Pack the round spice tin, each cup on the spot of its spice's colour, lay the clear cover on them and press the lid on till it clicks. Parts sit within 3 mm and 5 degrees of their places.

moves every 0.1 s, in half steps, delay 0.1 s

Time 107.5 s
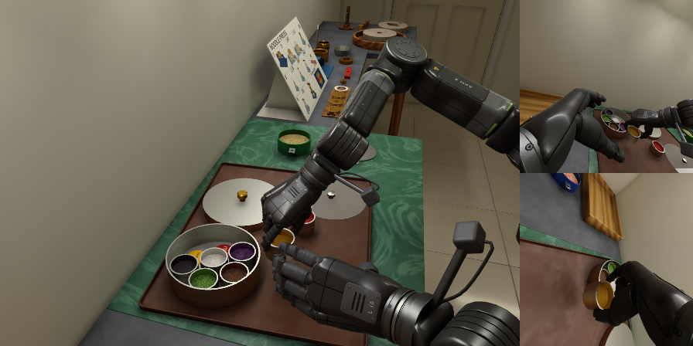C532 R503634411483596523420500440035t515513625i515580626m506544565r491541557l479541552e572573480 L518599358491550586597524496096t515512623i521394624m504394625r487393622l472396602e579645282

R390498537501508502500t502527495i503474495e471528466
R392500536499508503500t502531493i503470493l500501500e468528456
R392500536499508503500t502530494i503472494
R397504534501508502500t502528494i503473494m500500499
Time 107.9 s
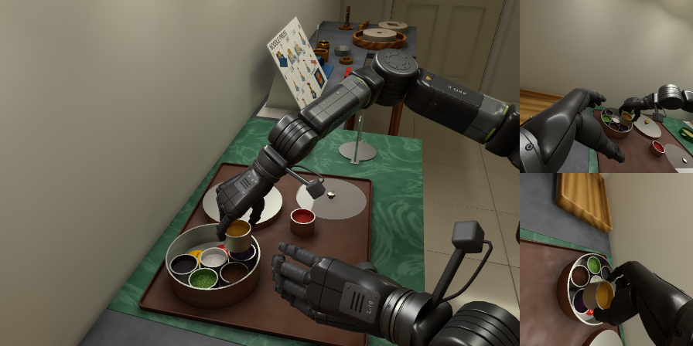C532 R482635418484596524417501444034t515513624i515580626m506545564r490543557l478542552e566578473 L518599358491550586597524496096t515512623i521394624m504394625r487393622l472396602e579645282

R407506531501506502500t502525495i503475495
R430512525t501522496i501478496
R454512519t501520497i501480497l500500499
R478506510t501519497i501481497
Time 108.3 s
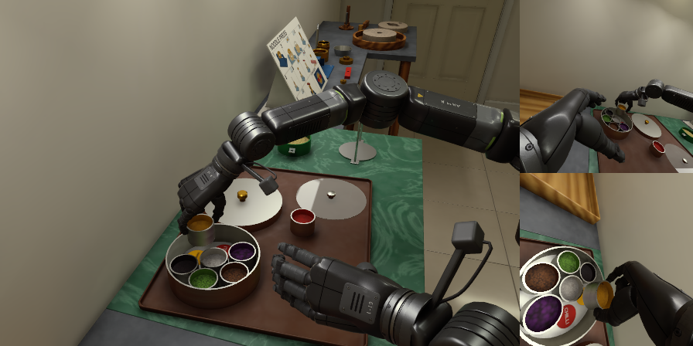C532 R463636424486596524415501447034t515513624i515580626m506545563r490543556l478542551e560586462 L518599358491550586597524496096t515512623i521394624m504394625r487393622l472396602e579645282

R493502505t501518497i502482497
Rt501517498i502483498
R503498501501502502500r500500499
Rt501520497i501481497
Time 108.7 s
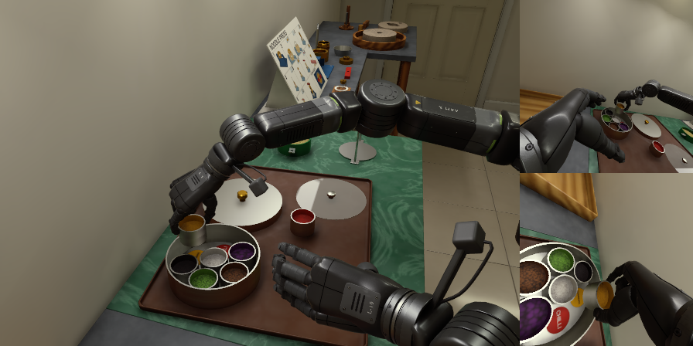C532 R460638425485596524415500447034t515513624i515580626m506545563r490543556l478542551e558588459 L518599358491550586597524496096t515512623i521394624m504394625r487393622l472396602e579645282

Rt501523496i501478496
Rt502524496i502477496
hold
Rt501522496i502478496
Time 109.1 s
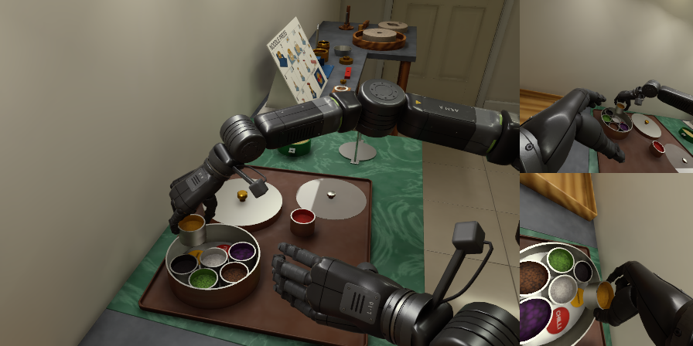C532 R460638425485596525415500448034t515513624i515580625m506545563r490543556l478542550e558588459 L518599358491550586597524496096t515512623i521394624m504394625r487393622l472396602e579645282

hold
R503498501
R503504501t501521497i503479497
R505514502499500498500
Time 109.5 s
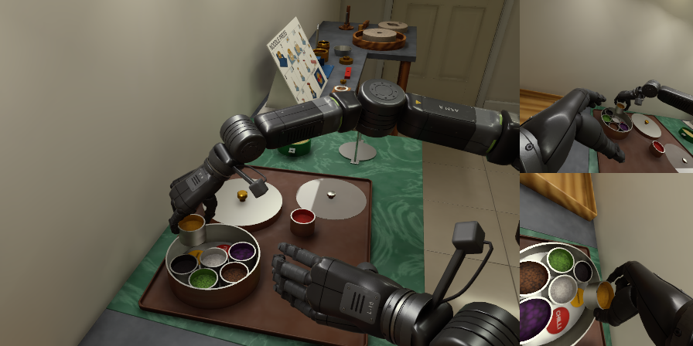C532 R460638425485596525415500448034t515513624i514580625m506545563r490543556l478542550e558588459 L518599358491550586597524496096t515512623i521394624m504394625r487393622l472396602e579645282

R505524502t501520497i503480497
R503532501
R503538501t501522496i502479496
R503540501t501524496i501477496
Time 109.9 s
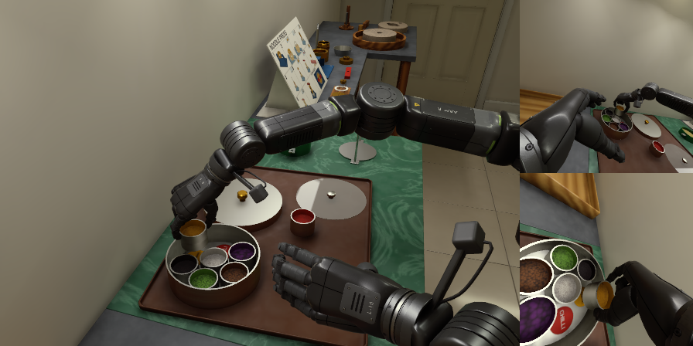C532 R460642425486596525415501448034t515513624i516580626m506545563r490543556l478542550e558591460 L518599358491550586597524496096t515512623i521394624m504394625r487393622l472396602e579645282

R503538501t502525495i502476495e499518498
R503532501t502524496e499512496
R504524499t501523496i502477496
R503518501
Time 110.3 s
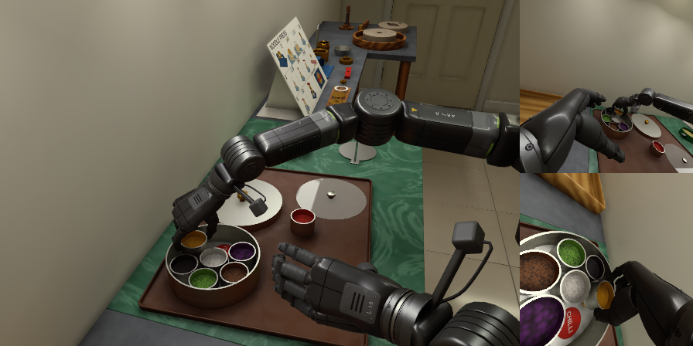C532 R460650425485596525415500448034t515513624i516580625m506545563r490543556l478542550e558594460 L518599358491550586597524496096t515512623i521394624m504394625r487393622l472396602e579645282

R503508501t502522496i502479496
Rt502521497i502480497
Rt502520497
hold
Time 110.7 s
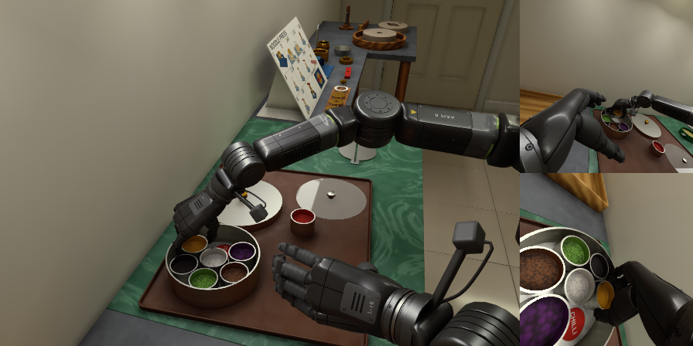C532 R460652425485596525415500448034t515513624i515580625m506545563r490543556l478542550e558595460 L518599358491550586597524496096t515512623i521394624m504394625r487393622l472396602e579645282

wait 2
Rt501516498i501485498
R503496501t500505500i500495500
Rt500499500i500501500
R503492501t500499500i500501500
R503474501t500499500i500502500
R505452502t500498500i500502500
R515440507496506499500t500495500i500504500m500500502r500499502l500499501
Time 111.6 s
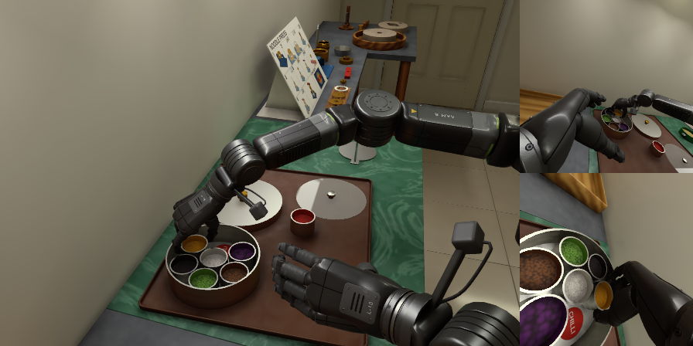C532 R460650425485596525415500448038t515511625i515583626m506545563r490543556l478542550e558594460 L518599358491550586597524496096t515512623i521394624m504394625r487393622l472396602e579645282

R530444513491512499500t500496500m500499506l501497503
R558460526487520498500t500498500m500498507r500498506l501499504e530454568
R584480538482526496500m500499507r500499504l500500505e548454593
R600494548479532495500m500500505l501499505e557462601
